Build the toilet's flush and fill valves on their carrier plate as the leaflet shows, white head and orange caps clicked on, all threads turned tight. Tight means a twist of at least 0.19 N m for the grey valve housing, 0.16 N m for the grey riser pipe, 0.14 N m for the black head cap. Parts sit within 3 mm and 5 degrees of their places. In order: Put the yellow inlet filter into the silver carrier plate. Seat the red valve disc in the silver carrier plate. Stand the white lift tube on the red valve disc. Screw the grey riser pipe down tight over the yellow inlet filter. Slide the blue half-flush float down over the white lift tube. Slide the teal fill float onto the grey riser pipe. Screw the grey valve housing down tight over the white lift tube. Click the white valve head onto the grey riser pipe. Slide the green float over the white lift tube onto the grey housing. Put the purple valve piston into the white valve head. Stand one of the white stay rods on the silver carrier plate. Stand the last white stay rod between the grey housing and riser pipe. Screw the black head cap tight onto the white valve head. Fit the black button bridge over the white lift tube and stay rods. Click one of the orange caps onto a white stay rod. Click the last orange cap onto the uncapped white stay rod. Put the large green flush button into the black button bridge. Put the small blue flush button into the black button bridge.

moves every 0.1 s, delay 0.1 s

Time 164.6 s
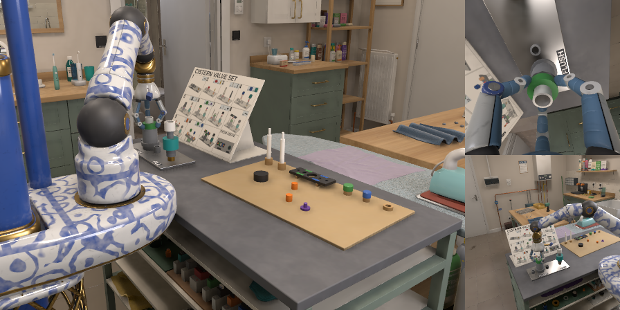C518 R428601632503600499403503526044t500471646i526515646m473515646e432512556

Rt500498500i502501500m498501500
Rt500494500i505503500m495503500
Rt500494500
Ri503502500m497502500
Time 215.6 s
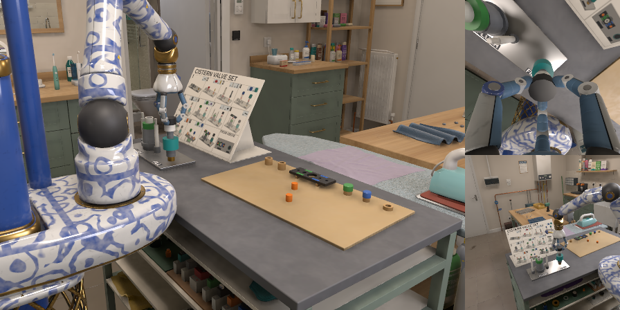C518 R451588599501600499570499429037t500473645i523513646m478513646e426489531

R500501501500498501500t500499500i500501500
R500501501500495501500t500498500i501500500m498500500
R500501500500484500500t500498500i501500500m498500500
R500501500500471500500t500497500i502500500m498501500
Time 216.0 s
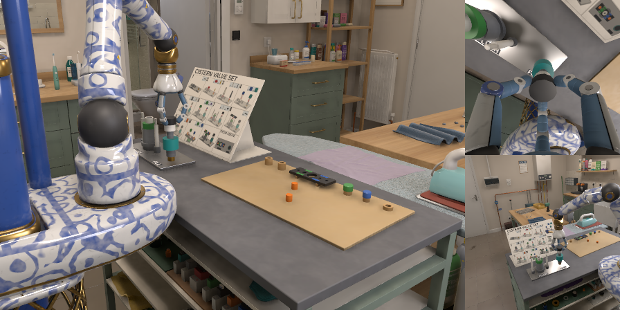C518 R451588599500600499568499426042t500471646i524516646m475514646e426489531

R500500500500458500500t500499500i502500500m498502500
R500499500500448500500i502500499
R500499500500445500500
R500500500500443500500t500499500i502501500m498501500
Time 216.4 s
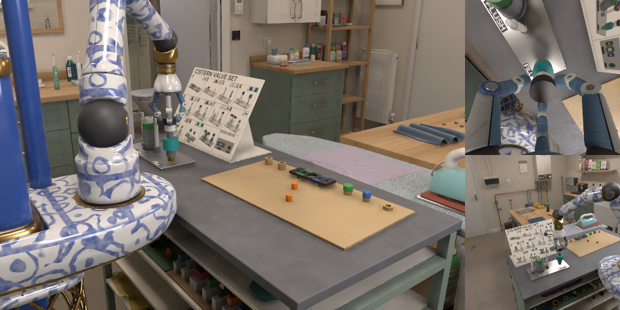C518 R450588600500600499596499474046t500469646i527516646m473515646e429489530

R501500500500443500500t500498500
R501500500500444500500
R500499500500444500500t500498500
R500499500500443500500
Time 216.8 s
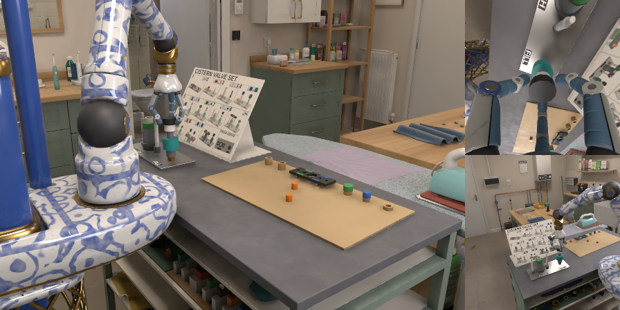C518 R451588600501600499585500553050t500468646i528517646m471516646e433488529

R500500500499443500500
R500500500499443500500
R500500500500444500500
R500499499500444500500i501500500
